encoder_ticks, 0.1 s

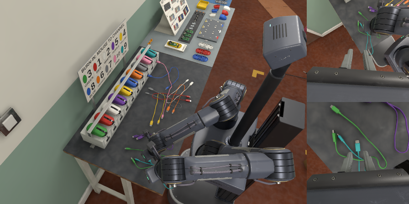R joints -83 77 -40 71 21 59 79, 349 248 73, 20 -11 -97, -50 -86 -1, 27. L joints -1 -26 -27 102 -8 81 -65, 265 403 342, 34 -24 -91, -58 -81 0, 26. Torso joints 499. Base. Camera 154 716 1187, 23 -57 -79, -92 -40 2
1099,2928,1591,2850,2286,2724,2951,27,2036,1755,1744,3208,1961,2971,1312,26,499,0,0,2048

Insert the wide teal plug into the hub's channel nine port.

1104,2939,1593,2835,2288,2731,2960,27,2038,1758,1746,3198,1961,2979,1318,26,499,0,0,2048
